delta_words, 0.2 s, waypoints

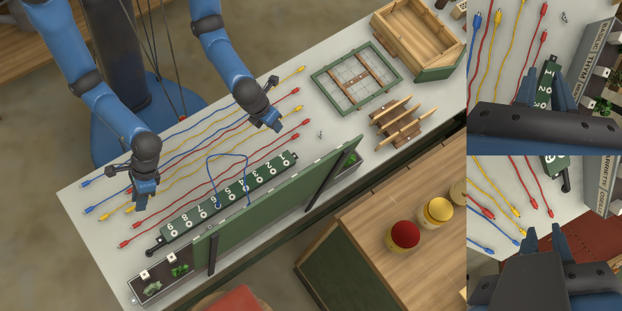R -185 1477 444, -16 90 -40, 37 -32 -87, 26. L 203 1462 689, 43 90 1, 67 -32 -67, 26. Base. Camera 1620, 5 93 37, 100 -6 0

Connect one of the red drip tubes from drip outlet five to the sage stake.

R left 29 down 17 near 34 ccw 4 tipleft 16 L right 34 down 27 away 24 tipaway 15 cw 4 tipright 6 B500500500
